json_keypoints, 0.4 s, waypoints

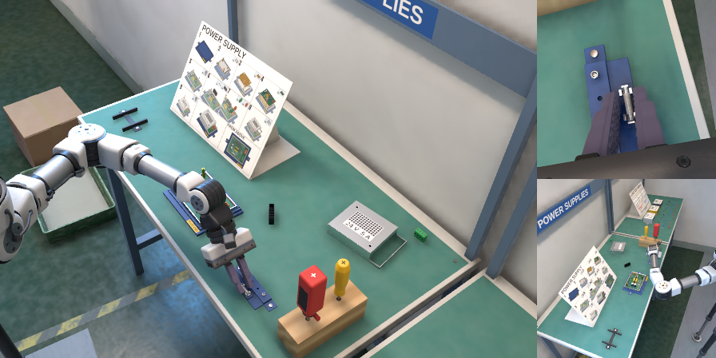R 690 -203 28, 7 -61 -79, -99 -11 0, 15. Base. Camera 374 -879 1094, 35 62 -70, 87 -49 0
{"arm": {"points": [681.6, -129.4, 122.9, 707.2, -201.0, 28.5, 672.2, -204.8, 28.4]}, "base": [0.0, 0.0, 0.000]}

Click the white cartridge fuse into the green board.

{"arm": {"points": [681.0, -131.0, 121.7, 699.3, -203.5, 27.2, 679.2, -205.7, 27.2]}}
